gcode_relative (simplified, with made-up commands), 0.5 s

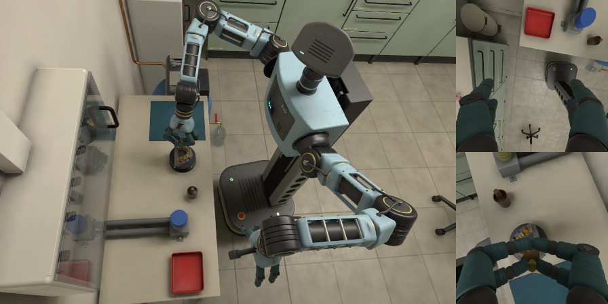R 470 -11 128, 19 37 -91, 89 -46 0, 0, tips 19 -7 108, 19 7 108, -19 13 109, -19 -12 109. L 342 456 339, 0 0 -100, 0 -100 0, 112, tips 19 66 131, 19 -66 131, -19 -66 131, -19 66 131. Base. Camera 536 536 1133, -21 -42 -88, -96 24 12

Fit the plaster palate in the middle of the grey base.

T1 G91 G1 X0.2 Y16.7 Z-24.1 A0.1 B-0.1 C10.9 S0.0
T2 G91 G1 X0.0 Y0.3 Z-0.1
